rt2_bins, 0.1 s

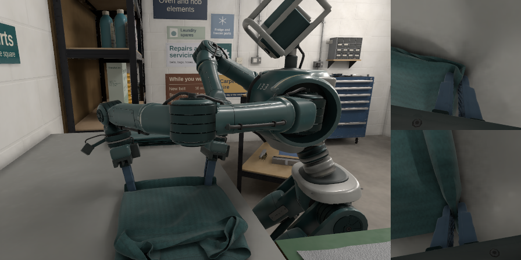R 282 173 820, 15 19 -97, 28 -95 -15, 8. L 491 231 821, -22 8 -97, 26 -96 -14, 9. Base. Camera 261 893 1153, 8 -97 -24, -100 -8 0

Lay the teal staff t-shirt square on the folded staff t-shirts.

0 128 127 135 127 128 128 254 128 127 134 127 127 128 254 128 128 128
